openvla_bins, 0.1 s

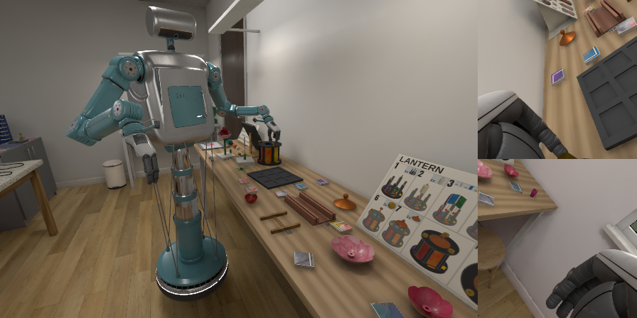R -275 56 683, 3 95 31, 58 24 -78, 30, tips 15 25 124, 21 69 125, 4 70 126. L 226 -105 1415, 2 95 31, -66 -22 72, 9, tips 15 -28 124, 15 -60 126, 7 -44 63. Base. Camera 499, -3 -95 -31

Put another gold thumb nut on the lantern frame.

128 128 128 128 128 128 79 128 128 128 128 128 128 128 128 128 128 129 128 128 128 128 0 128 128 128 128 128 128 128 128 128 128 128 128
